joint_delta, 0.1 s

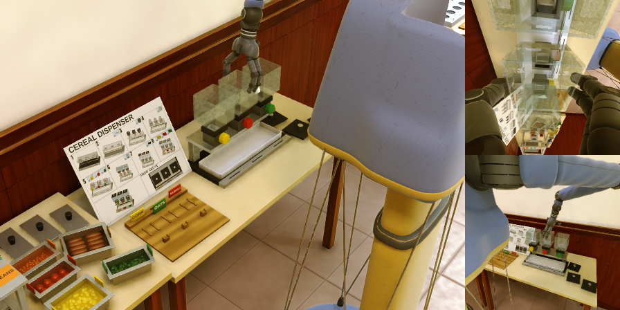R joints 91 49 -110 109 -58 2 -30, 699 -210 334, -1 26 -96, -100 1 1, 105, tips 0 -66 177, 15 62 178, -15 62 178. Torso joints 947. Base. Camera -559 1402 1522, 50 -62 -60, -78 -63 1

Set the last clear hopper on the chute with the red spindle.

R496499500498503498498485t500517500i500487500m500486500
